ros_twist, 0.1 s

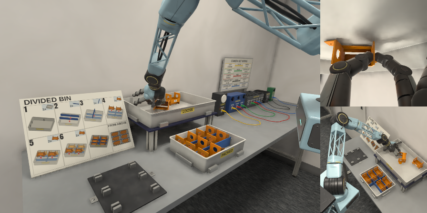R 835 -93 173, 42 -57 -70, 85 53 8, 0, tips 0 -11 175, 30 116 163, 0 9 178, -30 126 156. Camera 232 717 454, 54 -79 -28, -82 -58 4

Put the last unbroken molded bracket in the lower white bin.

twist: {linear: {x: -0.019, y: -0.002, z: 0.135}, angular: {x: 0.08, y: 0.02, z: 0.09}}
gripper: {position: 0.000}
thumb: {thumb_x: 0.000, thumb_y: 0.000, thumb_z: 0.000}
index: {index_x: 0.000, index_y: 0.000, index_z: 0.000}
middle: {middle_x: 0.000, middle_y: 0.000, middle_z: 0.000}
ring: {ring_x: 0.000, ring_y: 0.000, ring_z: 0.000}
